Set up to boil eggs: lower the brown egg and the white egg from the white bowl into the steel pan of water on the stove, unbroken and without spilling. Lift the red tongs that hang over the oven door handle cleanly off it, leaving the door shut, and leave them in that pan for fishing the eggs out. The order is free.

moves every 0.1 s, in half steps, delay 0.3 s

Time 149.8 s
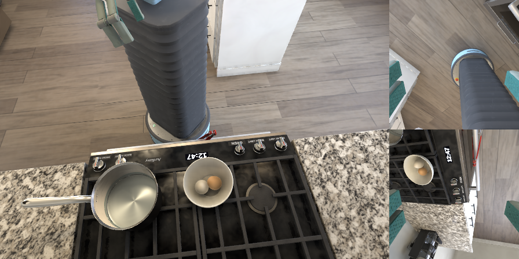C561 R459578359535590474509524597120e382535389 L595594429500600500437500422120e551555465

hold
R500504500 L500504500
R500518500e500518500 L500518500e500518500
R500536500e500536500 L500536500e500536500
R500550500e499550499 L499550501e501556499
R500552500e499554496 L499550501e503560497
R499550501e499552496 L499552501e501554499
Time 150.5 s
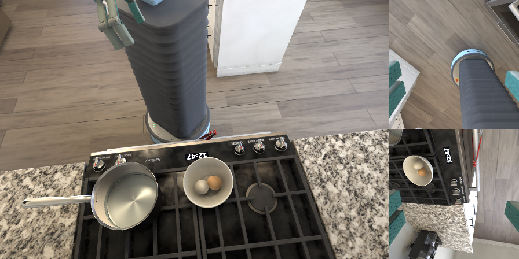C561 R459580358535590474509524597120e382537388 L596595429500600500437500422120e551557465

R499542501e500542503 L499544501e500548500
R499530501e503526514 L499530501e496524504
hold
L499500501
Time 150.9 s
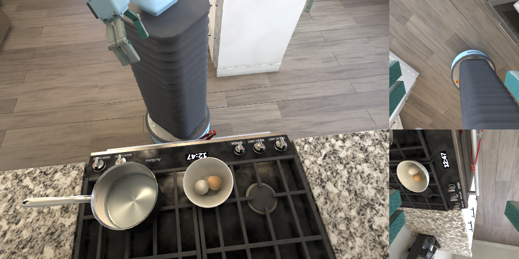C561 R459593359535590474509524597120e381549387 L596609429500600500437500422120e552570465

R500498500
hold
hold
hold
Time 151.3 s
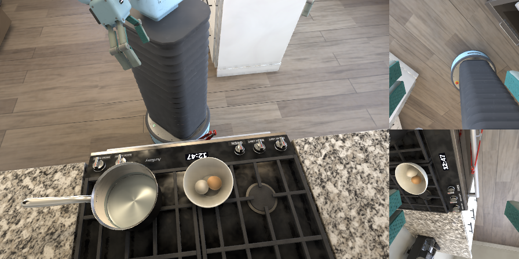C561 R459595359534590474509524597120e382552389 L595611429500600500437500422120e551572465

R506500503501498499500
R515500507504496493500
R531498509507492485500
R548496512512488475500
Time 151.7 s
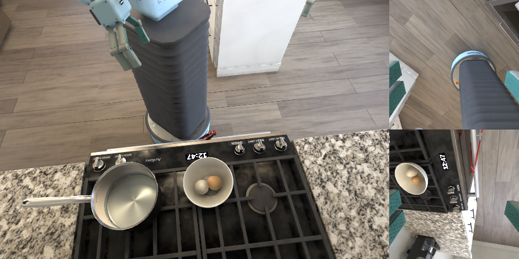C561 R459595358535590474509524597120e382552389 L595611429500600500437500422120e551572465

R563490516516484465500
R579478521519480454500
R587462521522482445500
R592444517526484435500
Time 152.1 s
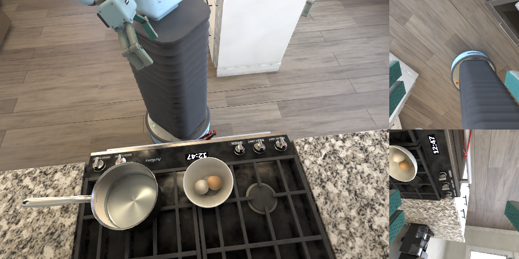C561 R468595361549586484505516599120e382554386 L595611429500600500437500422120e551572465

R590426507528488425500
R582408487531496417500
R567394457536506411500e515594452
R546392418542520409500e520598458
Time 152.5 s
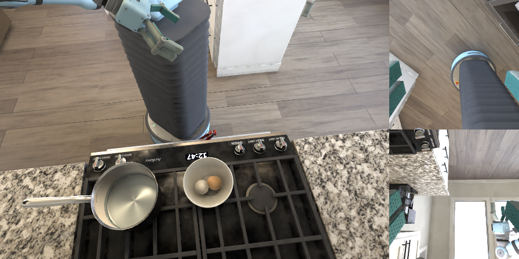C561 R486585365581559505495499600120e383562379 L595611429500600500437500422120e551572465

R521408376546536413500e523608463
R493440336553552417500e530616471
R465494299564566426500e536622479
R441566283576576443500e538624491
